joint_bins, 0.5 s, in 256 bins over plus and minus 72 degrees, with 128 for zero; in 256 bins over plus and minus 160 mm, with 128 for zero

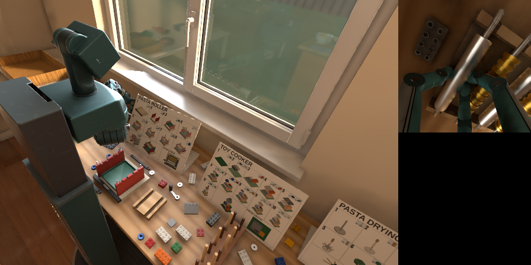R joints -59 58 42 -34 -79 -121, 446 489 31, 0 0 -100, -100 0 0, 17, tips 0 -30 153, 9 5 153, -9 5 154. Torso joints 476. Base. Camera -207 -583 918, 63 44 -64, 64 -76 10

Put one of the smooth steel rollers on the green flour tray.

128 128 133 128 124 125 50 128 139 121 117 122 115 139 122 114 128 128 128 128
